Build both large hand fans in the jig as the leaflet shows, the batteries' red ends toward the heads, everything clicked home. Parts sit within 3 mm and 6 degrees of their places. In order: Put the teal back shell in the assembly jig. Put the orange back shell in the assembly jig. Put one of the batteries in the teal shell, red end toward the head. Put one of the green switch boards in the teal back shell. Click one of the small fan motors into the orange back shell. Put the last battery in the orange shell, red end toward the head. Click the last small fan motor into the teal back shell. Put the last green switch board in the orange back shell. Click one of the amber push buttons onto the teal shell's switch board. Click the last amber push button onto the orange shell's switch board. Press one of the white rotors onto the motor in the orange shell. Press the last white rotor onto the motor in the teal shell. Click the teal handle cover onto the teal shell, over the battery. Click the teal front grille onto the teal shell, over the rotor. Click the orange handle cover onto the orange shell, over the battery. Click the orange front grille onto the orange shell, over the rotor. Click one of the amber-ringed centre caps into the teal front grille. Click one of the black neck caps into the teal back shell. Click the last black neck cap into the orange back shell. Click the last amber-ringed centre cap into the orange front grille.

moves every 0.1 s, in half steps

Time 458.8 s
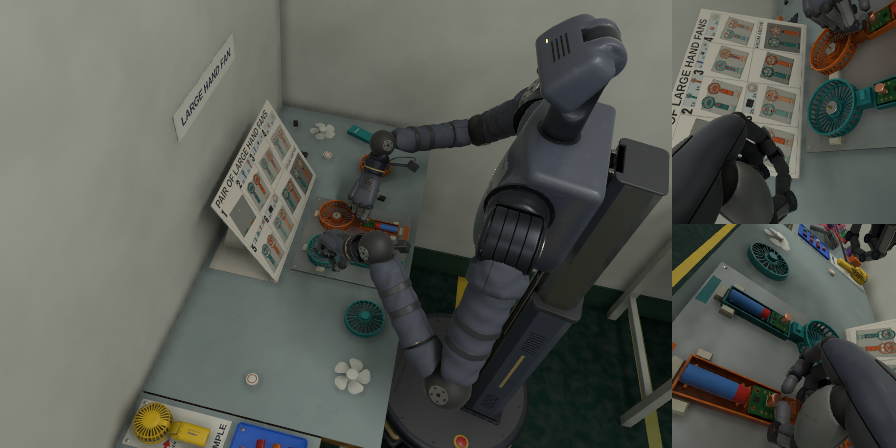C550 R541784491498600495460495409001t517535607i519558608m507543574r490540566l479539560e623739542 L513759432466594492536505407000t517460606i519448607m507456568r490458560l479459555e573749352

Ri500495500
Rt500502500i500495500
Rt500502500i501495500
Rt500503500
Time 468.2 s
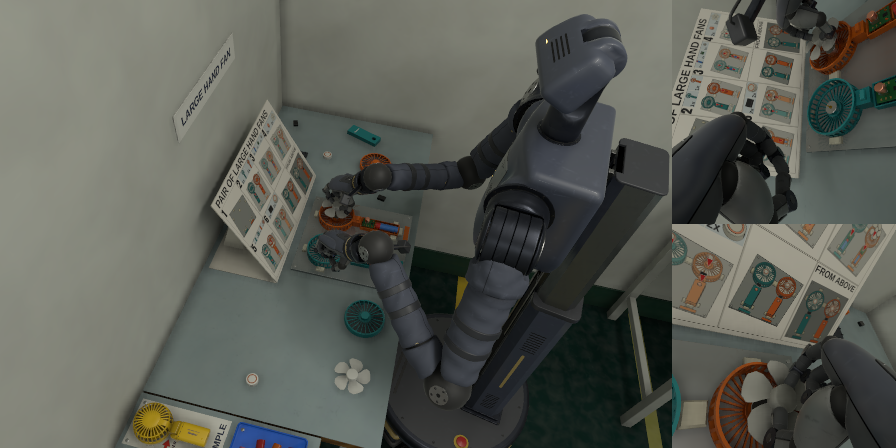C550 R520782498497600503427496569012t518528606i517565608m506545563r490543556l478542551e613753510 L513759432466594492536505407000t517460606i519449607m507456568r490458560l479459555e573749352

Li500501500
R500500500
Rt499515493
hold
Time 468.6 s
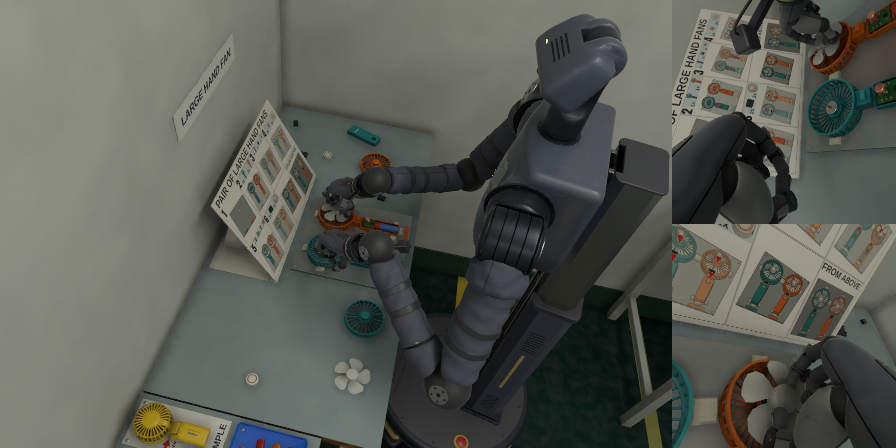C550 R520782496498600502428497569012t518528606i517565608m506545563r490543556l478542551e612753509 L513759432466594492536505407000t517460606i519448608m507456568r490458560l479459555e573749352

R500504500500498500500
R502506499500496500500
R502508499500496500500
R502510501
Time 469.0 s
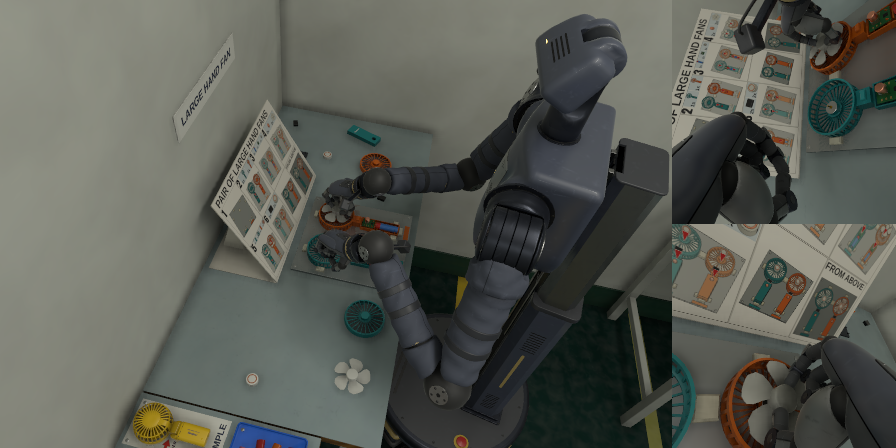C550 R520784496498600502426497567012t517528606i517565608m506545563r490543556l478542551e613753509 L513759432466594492536505407000t517460606i519448608m507456568r490458560l479459555e573749352

R501508502
R500506500
R500504500
R500502500
